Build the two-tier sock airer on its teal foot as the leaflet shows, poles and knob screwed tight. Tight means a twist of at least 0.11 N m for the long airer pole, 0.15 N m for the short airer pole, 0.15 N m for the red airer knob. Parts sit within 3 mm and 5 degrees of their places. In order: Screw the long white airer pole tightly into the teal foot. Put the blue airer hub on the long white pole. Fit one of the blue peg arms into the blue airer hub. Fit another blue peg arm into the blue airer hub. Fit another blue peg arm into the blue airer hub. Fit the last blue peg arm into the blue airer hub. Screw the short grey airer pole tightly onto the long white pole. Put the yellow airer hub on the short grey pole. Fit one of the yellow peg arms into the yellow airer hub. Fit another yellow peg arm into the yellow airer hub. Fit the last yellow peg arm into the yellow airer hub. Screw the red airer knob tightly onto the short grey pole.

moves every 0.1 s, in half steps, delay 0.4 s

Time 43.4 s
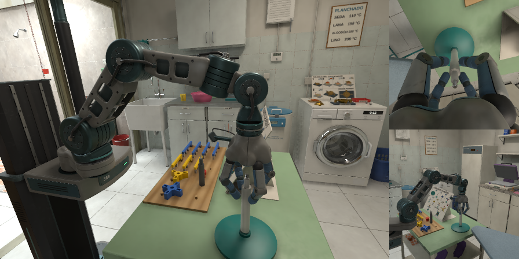C517 R529577358500600500590500543037t500472657i527500657m500528657r473500657e461494375

R500500502500384500500
R498500498500386500500
R500500500500384498500
R500500500500384498500
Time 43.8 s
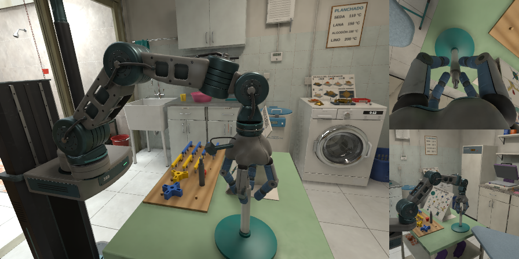C517 R529577358500600500527500596037t500472657i527500657m500528657r473500657e461496374

R500500500500390500500t500505500i495500500m500494500r505500500
R500500500500420500500t500511500i489500500m500488500r511500500
R500500502500452500500t500511500m500488500r511500500e498508496
R500498500500478500500t500502499i496500499m500496498r504500499
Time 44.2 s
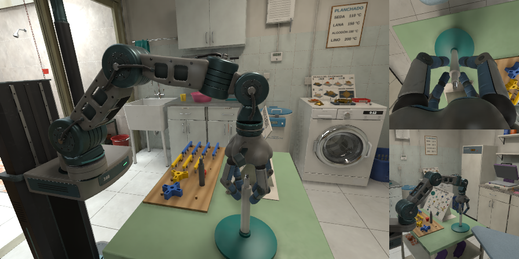C517 R529577358500600500446500584037t500472657i527500657m500528657r473500657e460497373

Rt500506495i489500493m500487492r512500493
Rt500513491i478500486m500476485r523500485
Rt500512493i480500488m500478487r521500487
Ri480500488m500478487r521500488
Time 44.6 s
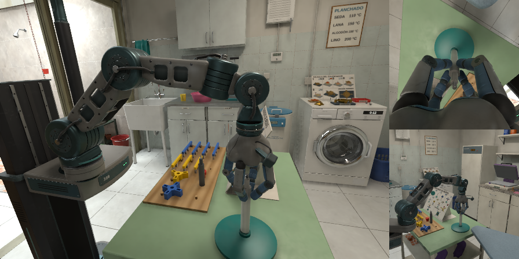C517 R529577358500600500416500555021t500481658i520500658m500521659r480500658e460498372

Ri479500488m500477487r521500488
R500498500500524500500t500512494i478500487m500476486r522500487
R500498500500564500500m500475485r523500486
R500498500500594500500t500514492i475500484m500472482r526500483
R500498500498604500500t500516491i472500482m500469480r529500481
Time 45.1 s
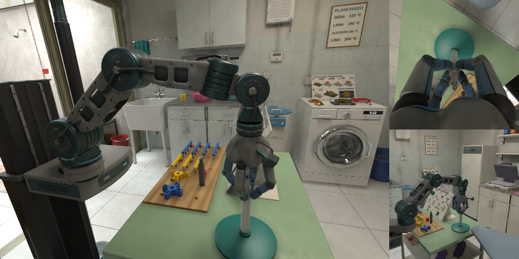C517 R529577358500600500416499555018t500483655i518500656m500520656r481500656e460498372

R500498500498606500500i471500481
R500498500500606500500
R502498500500606500500
R502498500500606500500e502498502
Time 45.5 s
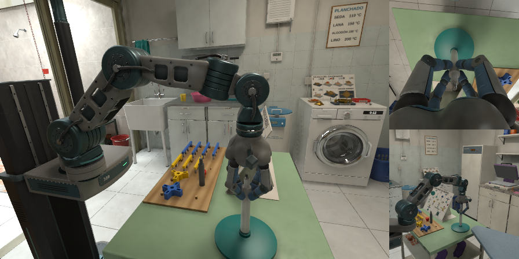C517 R529577358500600500461500592018t500483655i518500655m500520656r482500656e460497373

R502498500500606500500
R502498500500606500500
R504498500500606500500
R504498500500606500500
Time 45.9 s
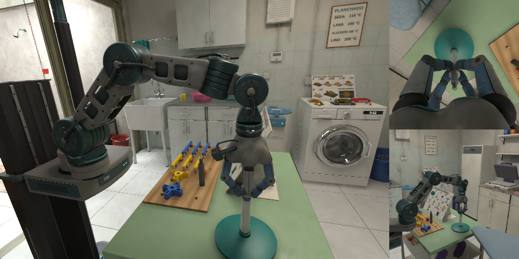C517 R529577358500600500537500593018t500483655i518500656m500519656r482500656e460496374

R504498498500606500500
R504498498500606500500
R504498498500606500500
R504498498500606500500
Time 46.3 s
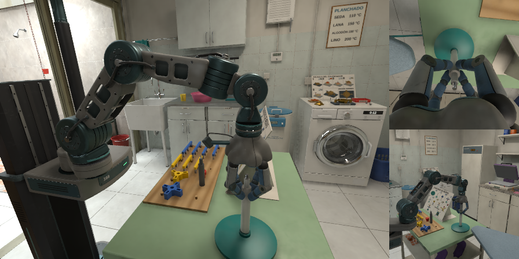C517 R529577358500600500592500540017t500483655i518500656m500519656r482500656e461494375

R504498496500606500500e502498504
R504498496500606500500
R502498496500606500500
R502498496500606500500
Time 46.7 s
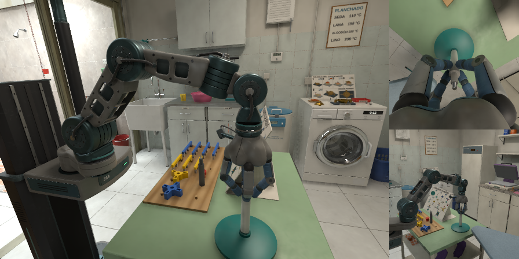C517 R529577358500600500593500464017t500483655i518500655m500519656r482500656e462493377

R502498496500606500500
R502498496500606500500
R502498496500606500500
R502498496500606500500e502498504
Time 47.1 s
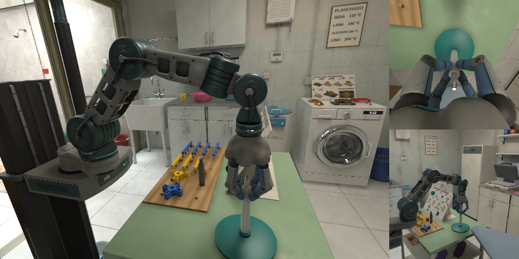C517 R529577358500600500541500409017t500483655i518500655m500519656r482500656e463492379

R500498496500606500500
R500498496500606500500
R500498496500606500500
R500498496500606500500
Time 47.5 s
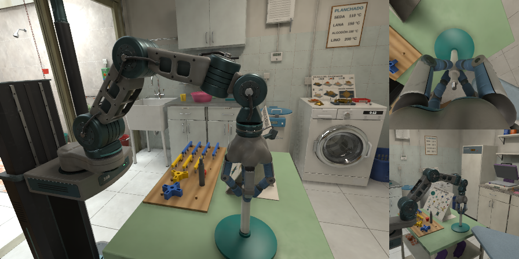C517 R529577358500600501465500406017t500483655i518500655m500519656r481500656e464492380

R500498496500606500500
R500498496500606500500
R500498498500584500500i472501481m500469479r529501480
R500498500498542500500
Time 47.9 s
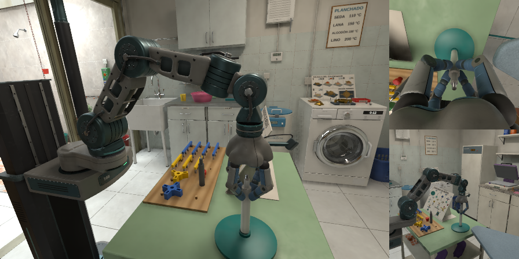C517 R529577358500600501409500458017t500483655i518500655m500519656r481500656e465491382

hold
R500498500500500500500
hold
hold
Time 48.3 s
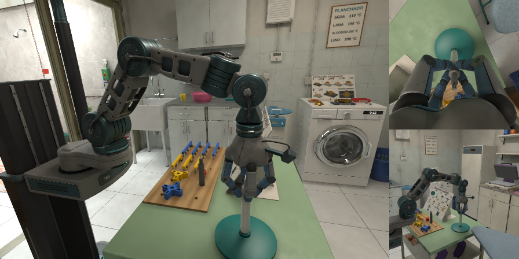C517 R529577358500600500401500514017t500483655i518500655m500519656r481500656e465491384

R500496500500494500500t500508496i485500492m500483491r516500492
R500496500500486500500t500499500i501500500m500499500r501500500
R500496500500476500500t500498500i502500500m500502500r498500500
R500498500500460500500t500496500i504500500m500504500r496500500
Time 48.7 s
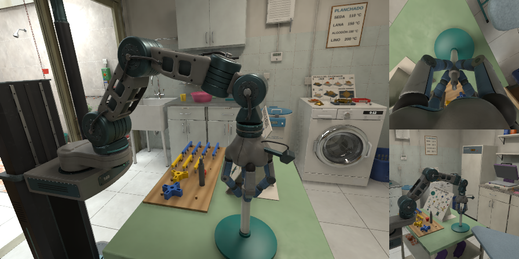C517 R529577358500600500401500514017t500483655i518500655m500519656r482500656e465491385

R498498500500430500500
R498500498500402500500
R498500498500388500500t500498501i503500501m500502500r498500500e490502481
R500500500500384500500t500496501i504500501m500503500r497500500
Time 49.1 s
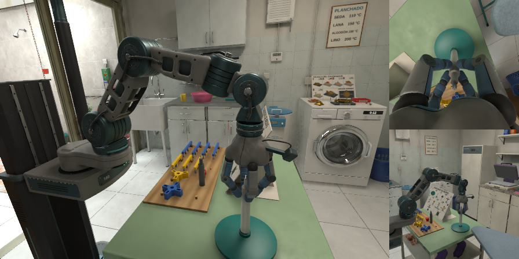C517 R529577358500600500400500496023t500480655i520500656m500522657r479500657e465491384

R498500500502384500500t500496502m500503501r496500501
R500500500502386500500t500496502i503500501
R500500500500386500500i502500501
R500500498500386498500
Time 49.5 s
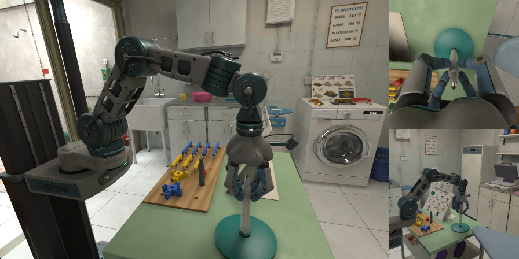C517 R529577358500600500432500427029t500477655i524500656m500525657r476500656e464492381

R500500500500384500500t500499500
R500500500500384500500i501500500
R500500500500386500500
R500500500500386500500
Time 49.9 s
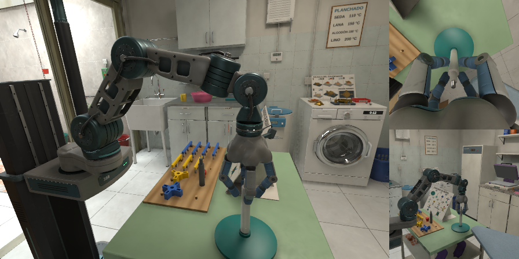C517 R529577358500600500509500400035t500473657i527500657m500527658r473500657e463492379

R500500500500386500500
R500500500500384500500
R500500500500384500500
R500500500500386500500
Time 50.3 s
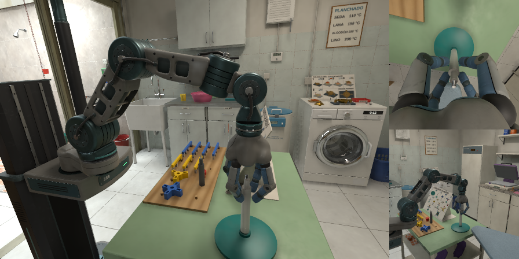C517 R529577358500600500581500441035t500473657i527500657m500527658r473500657e462493377

R500500500500386500500e495510486
R500500500500384500500
R498500498500386500500
R500500502500386500500
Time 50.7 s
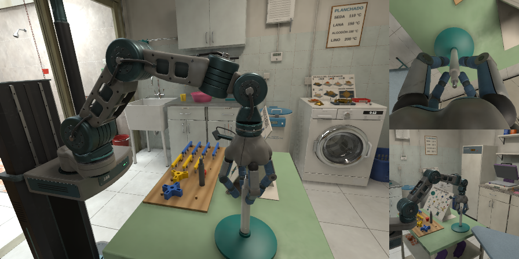C517 R529577358500600500598500522035t500472657i527500657m500527658r473500657e461494376

R500500502500384500500
R500500500500384500500
R500500498500386500500
R500500500500386498500
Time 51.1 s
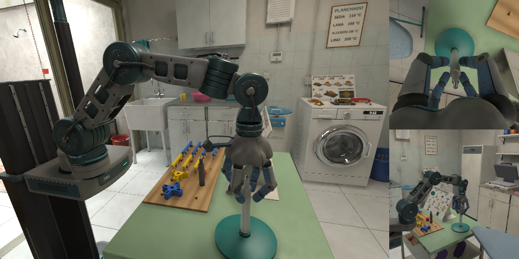C517 R529577358500600500548500588036t500472657i527500657m500527658r473500657e460496374

R500500500500386498500
R500500500500390500500t500505500i494500500m500494500r505500500
R500500500500418500500t500512500i488500500m500488500r511500500
R500500500500452500500r511500500
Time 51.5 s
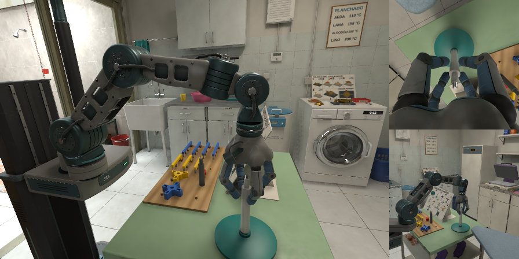C517 R529577358500600501466499594036t500472657i527500657m500527658r473500657e460497373

R498498500500478498500t500503499i495500498m500494498r505500498
Rt500506495i487500492m500485491r514500492
Rt500514490i477500485m500474483r524500484
Rt500512493i481500489m500479487r521500488
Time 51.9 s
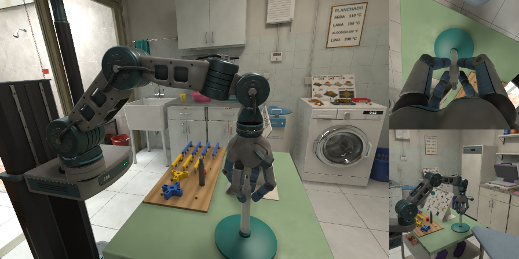C517 R529577358500600501419499558020t500481658i519500658m500521659r480500658e460498372

Ri481500489m500479488r521500488
Rt500511494m500478487r521500488
R500496498
R500494496
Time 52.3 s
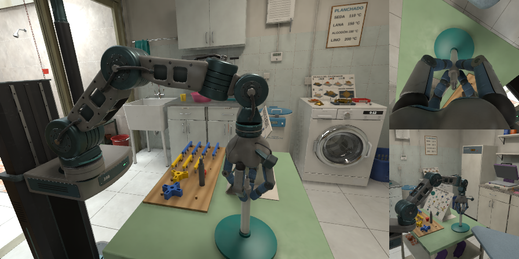C517 R529577358500600501417500555018t500482655i518500656m500519657r481500656e459497372

Rt500512493i479500487m500477486r523500486
Rt500515492i476500485m500473483r526500484
Rt500517490i473500482m500470480r529500481
Ri472500481m500469479r531500480
R500494496498520500500
R500494496498560500500t500517490e500502500
R500494496500594500500
R500496496500606500500
R500496496500608500500
R500494496500608500500
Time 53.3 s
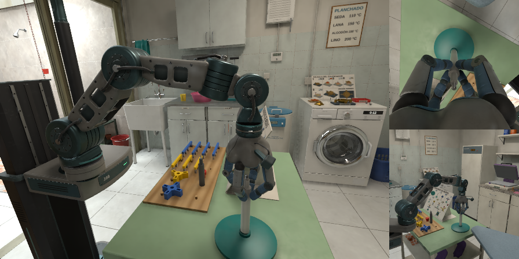C517 R529577358500600500428500570017t500482655i517500656m500518657r481500656e460498372

R500494496500608500500
R502496496498608500500
R502496496498608500500
R501494494500608500500
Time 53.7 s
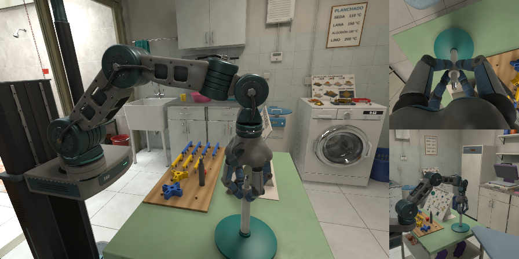C517 R529578358500600501497499600017t500482655i517500656m500519657r481500656e460496373

R501496494500608500500
R501496494500608500500
R499494494500608500500e502498502
R499494494500608500500
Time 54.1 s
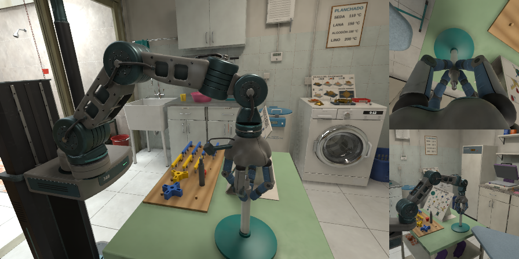C517 R529578358500600500568500573017t500482655i518500656m500518657r482500656e461495374

R499494494500608500500
R501496494500608500500
R499496494500608500500
R499494494500608500500
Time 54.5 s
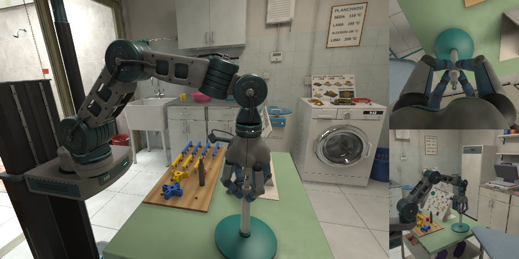C517 R529578358500600500600500504017t500482655i518500656m500518657r482500656e461494376

R499494494500608500500
R499496494500608500500
R499496494500608500500t500517491i471499481r530499479
R499494494500608500500
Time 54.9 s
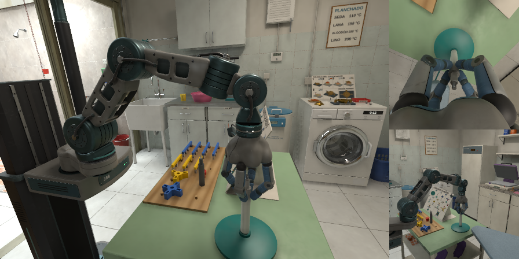C517 R529578358500600500574500433017t500482655i518500656m500518656r482500656e462493378

R499494494500608500500e500498502
R499496494500608500500
R497496494500608500500
R497494494500608500500
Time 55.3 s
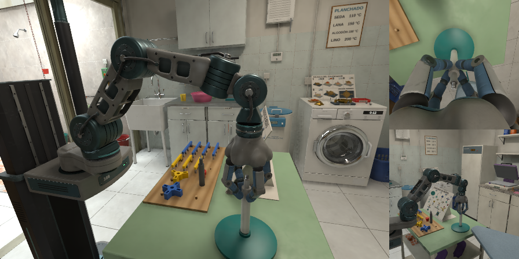C517 R529578358500600500506500400017t500482655i517500656m500518656r481500656e463492380

R497494494500608500500
R497496494498608500500i472499481r531499479
R500496496498608500500
R500494496500608500500
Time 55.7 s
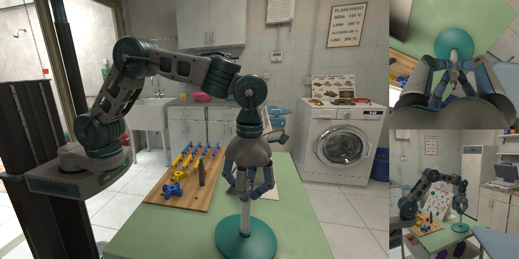C517 R529578358500600501434500425017t500482655i517500656m500518656r481500656e464492381

R500494496500588500500i472499481r531499479
R500494496498548500500t500516491i472499481r531499478
Ri472499481r531499478
Ri472499481r531499478
